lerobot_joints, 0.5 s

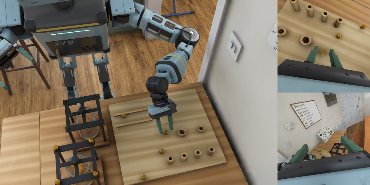R joints 91 36 -18 127 -120 71 37, 516 -144 449, 75 66 -7, 63 -75 -20, 110. L joints 87 61 -65 109 -134 73 60, 590 357 51, 57 10 -82, 20 -98 1, 40. Torso joints 396. Base. Camera 1162 147 1134, -59 9 -81, 17 99 -1
{"right_j1.pos": 91.5, "right_j2.pos": 36.2, "right_j3.pos": -17.9, "right_j4.pos": 127.3, "right_j5.pos": -120.2, "right_j6.pos": 71.1, "right_j7.pos": 36.8, "right_grip.pos": 100, "left_j1.pos": 87.0, "left_j2.pos": 60.8, "left_j3.pos": -64.7, "left_j4.pos": 108.7, "left_j5.pos": -133.8, "left_j6.pos": 72.9, "left_j7.pos": 59.6, "left_grip.pos": 36, "t1.pos": 396.1, "forward.pos": 0.0, "left.pos": 0.0, "turn_left.pos": 0.0}

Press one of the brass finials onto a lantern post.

{"right_j1.pos": 91.5, "right_j2.pos": 36.2, "right_j3.pos": -17.9, "right_j4.pos": 127.3, "right_j5.pos": -120.2, "right_j6.pos": 71.0, "right_j7.pos": 36.8, "right_grip.pos": 100, "left_j1.pos": 85.4, "left_j2.pos": 60.2, "left_j3.pos": -65.3, "left_j4.pos": 107.6, "left_j5.pos": -135.3, "left_j6.pos": 71.3, "left_j7.pos": 60.0, "left_grip.pos": 27, "t1.pos": 396.2, "forward.pos": -0.1, "left.pos": 0.2, "turn_left.pos": 0.0}
